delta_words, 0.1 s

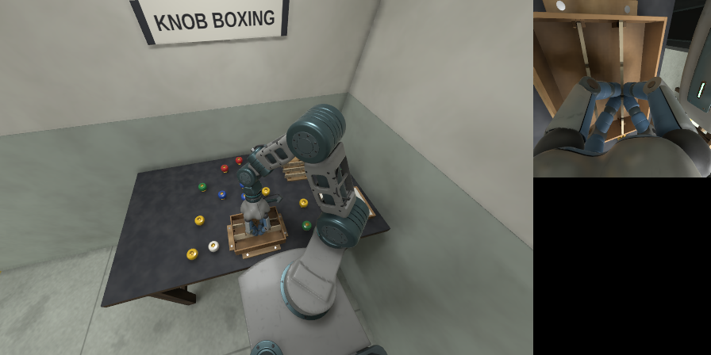R -35 693 294, 7 93 -37, -54 -27 -80, 6, tips 0 -13 156, 12 0 156, 0 13 157, -12 0 157. Base. Camera 740, 0 77 64, 100 0 0

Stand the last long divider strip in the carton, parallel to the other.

R right 0 tipaway 2 tipleft 1 close 6t500509496i484500491m500483490r517500490 B500500500
